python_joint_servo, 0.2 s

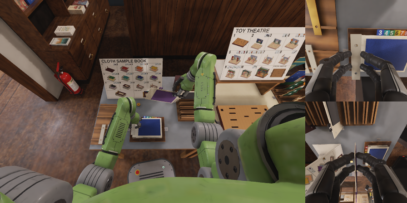R joints 16 -18 74 55 142 147 -58, 485 -225 1022, 5 34 -94, -99 16 0, 0, tips 19 -9 146, 18 7 146, -18 7 146, -18 -9 146. L joints -24 -29 59 67 139 119 -117, 392 59 881, 0 0 -100, -18 -98 0, 19, tips 18 16 146, 18 -18 146, -18 -17 146, -18 17 146. Torso joints 822. Base. Head -10 60. Camera 98 -12 1652, 49 -9 -87, -17 -98 0
right.servo_j([0.276, -0.306, 1.285, 0.958, 2.483, 2.558, -1.006])
right.gripper.move(0.000)
right.move_thumb(0.019, -0.009, 0.146)
right.move_index(0.018, 0.007, 0.146)
right.move_middle(-0.018, 0.007, 0.146)
right.move_ring(-0.018, -0.009, 0.146)
left.servo_j([-0.421, -0.510, 1.028, 1.170, 2.432, 2.080, -2.034])
left.gripper.move(0.019)
left.move_thumb(0.018, 0.016, 0.146)
left.move_index(0.018, -0.018, 0.146)
left.move_middle(-0.018, -0.017, 0.146)
left.move_ring(-0.018, 0.017, 0.146)
torso.move(0.822)
base.move(0.000, 0.000, 0.000)
head.move(-0.175, 1.046)

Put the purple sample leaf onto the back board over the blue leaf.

right.servo_j([0.277, -0.308, 1.286, 0.959, 2.484, 2.558, -1.006])
right.move_thumb(0.019, 0.004, 0.140)
right.move_index(0.018, -0.012, 0.138)
right.move_middle(-0.018, -0.012, 0.137)
right.move_ring(-0.018, 0.010, 0.137)
left.servo_j([-0.425, -0.509, 1.019, 1.168, 2.446, 2.074, -2.034])
left.gripper.move(0.004)
left.move_thumb(0.018, 0.004, 0.141)
left.move_index(0.018, 0.000, 0.139)
left.move_middle(-0.018, 0.003, 0.138)
left.move_ring(-0.018, -0.001, 0.139)
